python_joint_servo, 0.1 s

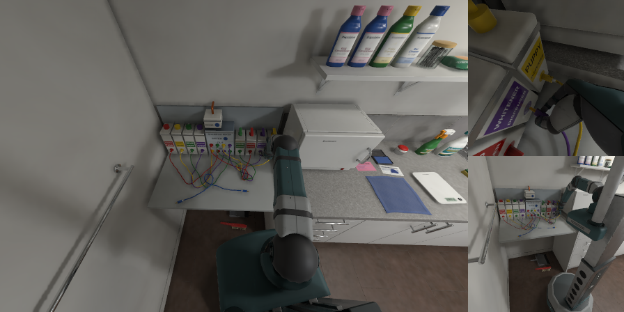R joints 17 77 67 8 103, 744 -173 903, 64 42 -65, -11 -78 -62, 3, tips 16 34 124, 16 59 125, 7 46 62. Torso joints 842. Base. Head -10 49. Camera 17 160 1790, 64 -11 -76, -17 -99 0
arm.servo_j([0.289, 1.342, 1.172, 0.146, 1.794])
arm.gripper.move(0.003)
arm.move_thumb(0.016, 0.034, 0.124)
arm.move_index(0.016, 0.059, 0.125)
arm.move_middle(0.007, 0.046, 0.062)
torso.move(0.842)
base.move(0.000, 0.000, 0.000)
head.move(-0.170, 0.861)

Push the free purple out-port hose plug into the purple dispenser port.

arm.servo_j([0.287, 1.341, 1.179, 0.130, 1.784])
arm.gripper.move(0.000)
arm.move_thumb(0.017, 0.051, 0.118)
arm.move_index(0.019, 0.042, 0.118)
arm.move_middle(0.007, 0.045, 0.062)
